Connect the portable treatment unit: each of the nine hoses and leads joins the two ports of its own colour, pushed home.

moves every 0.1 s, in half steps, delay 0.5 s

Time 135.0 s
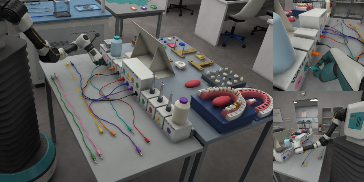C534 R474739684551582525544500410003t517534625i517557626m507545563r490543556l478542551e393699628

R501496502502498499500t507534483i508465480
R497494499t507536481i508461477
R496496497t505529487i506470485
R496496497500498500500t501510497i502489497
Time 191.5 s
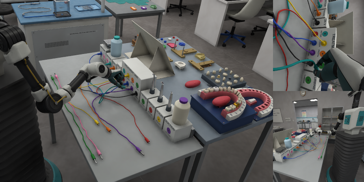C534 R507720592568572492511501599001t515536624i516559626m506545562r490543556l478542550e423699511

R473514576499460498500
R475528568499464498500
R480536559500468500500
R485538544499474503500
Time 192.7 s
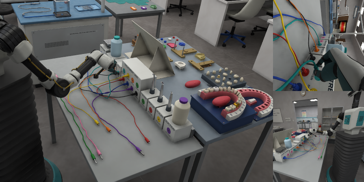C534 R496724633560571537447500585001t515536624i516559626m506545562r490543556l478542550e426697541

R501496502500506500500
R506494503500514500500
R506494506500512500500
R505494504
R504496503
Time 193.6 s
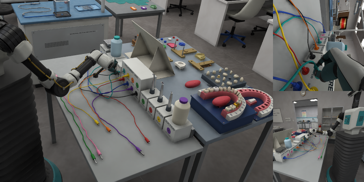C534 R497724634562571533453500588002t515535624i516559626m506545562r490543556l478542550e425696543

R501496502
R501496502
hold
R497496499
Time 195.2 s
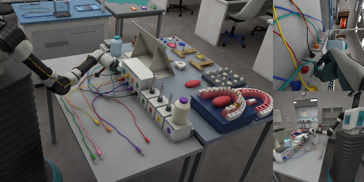C534 R500724635562571533453500588002t515535624i516559626m506545562r490543556l478542550e426695544

R515494508502496499500t502525490i504476490
R515494508502496499500t502529487i505472487
R510496506t501532485i503468484
R501498502499502498500t502535482i504465481
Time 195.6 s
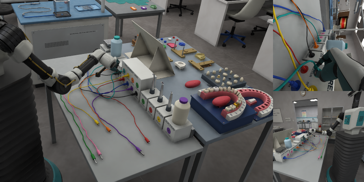C534 R501724636561572534452500588001t517536624i516559626m506545563r490543556l478542551e428694545

R496498500499506498500t503538479i507463478
R493498499500506500500t502529486i505471486
Rt501510497i501489497
R495496498t501499500i500501500
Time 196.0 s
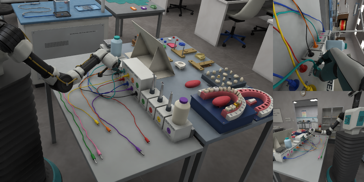C534 R502723637560572536449499586000t518537624i517559626m506545563r490543556l478542551e430692546

Rt501497500i500503500
Rt501495500i500504500
Rt500492500i500506499m500498503r500498504l501498502
Rt498494500i499504499m500499504l501498503
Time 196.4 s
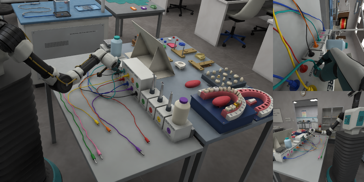C534 R502724637561572534452500588001t516537624i516559626m506545563r490543556l478542551e428693546

Rt498497500m500499508r500498507l501498505
hold
Ri500499500m500500503r500500504
Rm500500502r500500502l500500502
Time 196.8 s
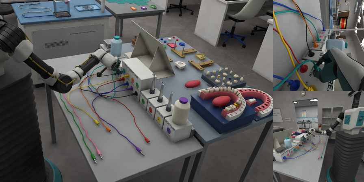C534 R502724636561572534452500588007t517532624i516563626m506545563r490543556l478542551e428693546

Rm500500502r500500502
Rr500500502l500500502
Rm500500502
R492496498502500495500l501500501
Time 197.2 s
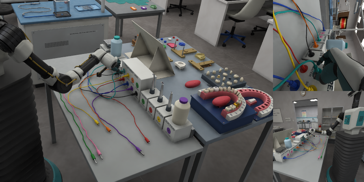C534 R502724636561572534452500588012t515528624i515567625m507543571r490540563l479539556e428693546

R485500492505502488500m500501501
R478502489508502485500
R476502490509502484500
R482500492507500487500
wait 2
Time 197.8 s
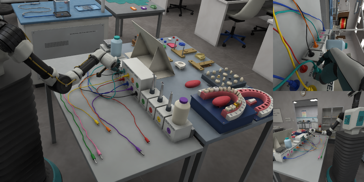C534 R501724636563570534452500588012t515528624i515566625m507543574r490541566l479539559e428694546

hold
Rt500505500i500495500
hold
Rt500505500i501495500
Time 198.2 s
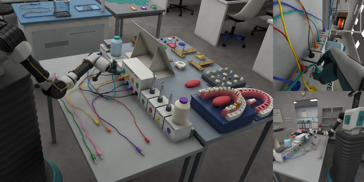C534 R498724634569562537453500588012t515528624i515566625m507544574r490541566l479539559e422699541

Rt500501500i500498500
Rt500508498i501492498m500500499r500500499
Rt500502500i500498500m499500500r500499500
Rt500508497i501492497m500500499r500500499
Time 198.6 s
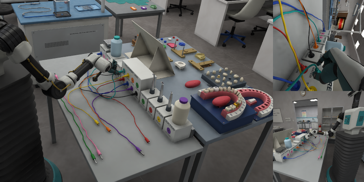C534 R498724634569562537453500588007t515531624i515562626m507544574r490541566l479539559e422699540

Rt501514495i502486494m500500497r500500497l500500498
R500496500t502522491i504479490
R504496503t503524490i505477489m500500497r500500497l501500497
R506494503m500500497r500500497
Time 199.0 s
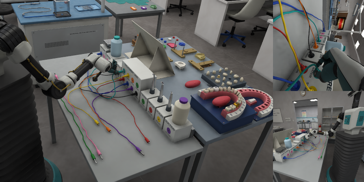C534 R498724634569562537453500588000t515536624i516557625m506544574r490540565l479539559e422699541

R507492505m500500497l501501498
R512490505i505477489m500500497r500500497l500500498
R515492508m500500497l500500498
R520492507t502524489m500500497r500501497l500500498
R524492510
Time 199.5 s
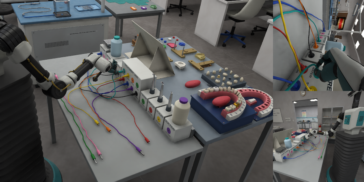C534 R498724635569562537453500588000t516539623i516555624m506544570r490540562l479539556e422698541

R526492511m500500497l500501498
R530492513r499501498
R533492514
R533492514
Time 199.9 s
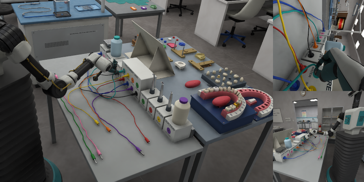C534 R498724635569562537453500588000t516539623i516555624m507544567r490540559l479539554e423698541

R526492511m500501499r500502499l500501499
hold
hold
R517492507
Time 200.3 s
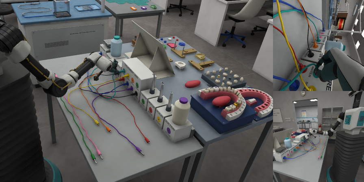C534 R500724635568563537452500588000t516539623i516555624m507544564r490541557l479540552e424697543

R508492502t502522490i504478490
R500494500
R495496498t502521491i504479490
R494496497t500514494i502485493m500500502r500499502l500499501
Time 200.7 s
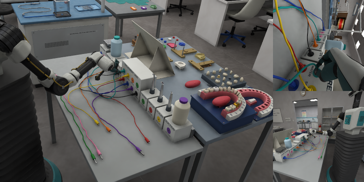C534 R501724636568563537452500588000t516539623i516555624m507545563r490543556l478541551e425696544

R495496498t499502499i500498499m500498507r500498505l500499503
Rt499493501i499507501m500497508r500496507l501497506
Rt499491501i499508501m499499508r500498507l501499507
Rt499491502i499508501
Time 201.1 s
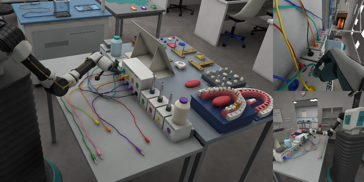C534 R501724636569562537452500588000t517539623i517555624m507545562r490543556l478541551e424697543

Rt500496501i500504501m500500502r500501503
Ri500501500m500500502r500500502l500500502
R496494497t500498500i499502500
R489476488503504501500
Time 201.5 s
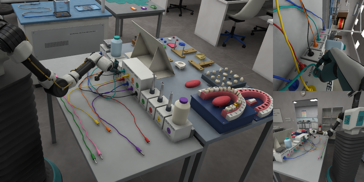C534 R501724636569562537453500588000t515535623i516559625m507543570r490540562l479539555e424697543

R481456474504510503500
R475442454503520505500i500501500
R473442437504530507500
R476454427503536510500
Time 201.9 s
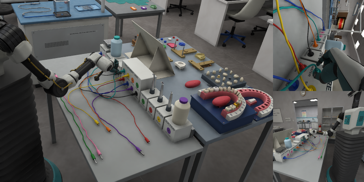C534 R500724636569562537453500588009t515529625i516564626m506543574r490540566l479539559e423697543

R482470421502538508500
R487488418499538507500
R491504416499538507500
R493516413498540505500
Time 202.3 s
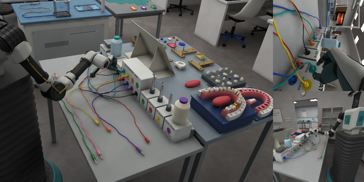C534 R497715629571563531462497592012t515527625i515566626m506543574r490540566l479539560e421700537

R495524407496540505500
R497530406496538505500
R498534403496536505500
R497534402496536505500
